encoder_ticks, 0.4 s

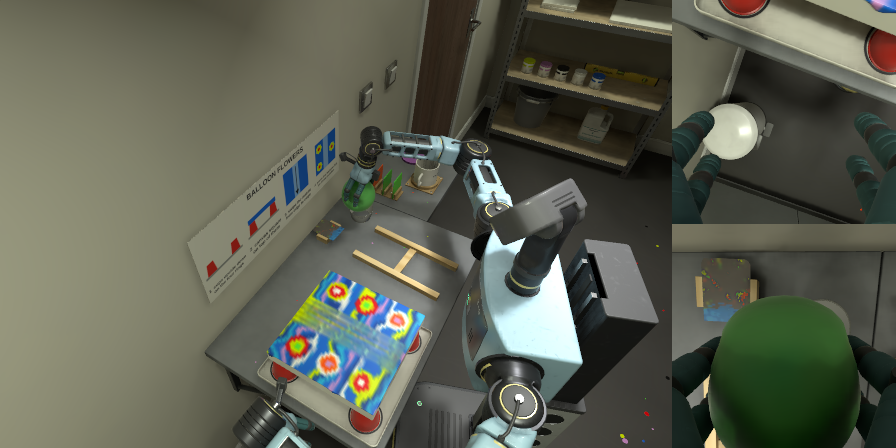R joints 84 86 -75 98 -95 91 -58, 457 -483 162, 17 -6 -98, -34 -94 0, 75, tips 19 -44 131, 19 46 131, -19 48 131, -19 -47 131. L joints 84 64 -76 92 -78 90 -151, 497 288 152, 0 -29 -96, -100 0 0, 100, tips 19 58 131, 19 -58 131, -19 -58 131, -19 58 131. Torso joints 639. Base. Camera 320 574 1095, 14 -69 -71, -98 -19 -1
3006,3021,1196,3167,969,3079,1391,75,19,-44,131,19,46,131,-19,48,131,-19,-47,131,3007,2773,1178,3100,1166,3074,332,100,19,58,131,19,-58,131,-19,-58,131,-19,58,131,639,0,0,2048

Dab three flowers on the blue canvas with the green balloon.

3107,2877,1154,3277,988,3157,1642,61,19,-41,131,19,41,131,-19,43,131,-19,-42,131,3001,2773,1183,3101,1164,3073,332,100,19,58,131,19,-57,131,-19,-58,131,-19,58,131,641,0,0,2048
